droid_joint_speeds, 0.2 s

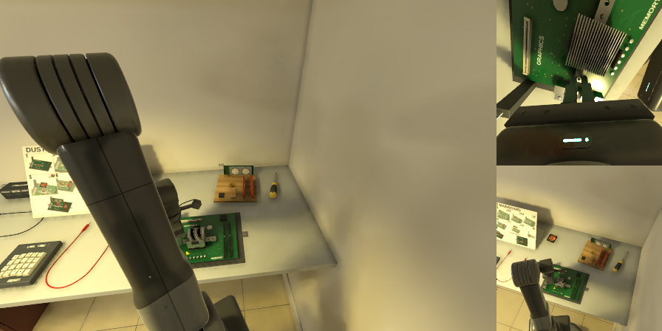R joints -8 26 117 0 38 -84, 387 -22 42, 0 0 -100, -100 -4 0, 8. Torso joints 432. Base. Camera -92 -42 651, 72 -39 -57, -48 -88 0

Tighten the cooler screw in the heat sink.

[0.03, 0.03, -0.05, 0.01, 0.03, 2.19, 0.95, 0.000, 0.000, 0.000, 0.00]
